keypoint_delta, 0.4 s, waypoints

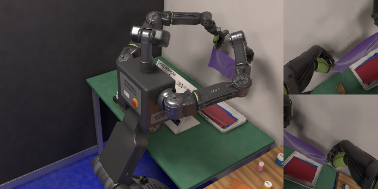R 563 937 1595, -6 99 9, 84 0 54, 0, tips 16 40 124, 21 54 124, 5 49 121, -12 55 122, -27 57 109. L 466 937 1775, -2 100 2, -90 -1 -44, 0, tips 16 -39 124, 22 -53 124, 4 -50 121, -13 -55 122, -27 -57 109. Base. Camera 1347, 0 59 81, 100 -1 0

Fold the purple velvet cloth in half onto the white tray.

R511555489501500503501500502t501505498i500494497m499499499r500500500l500500500 L506556486501499503501499502t501494498i499505498m500502499r500500500l500500500 B500500500
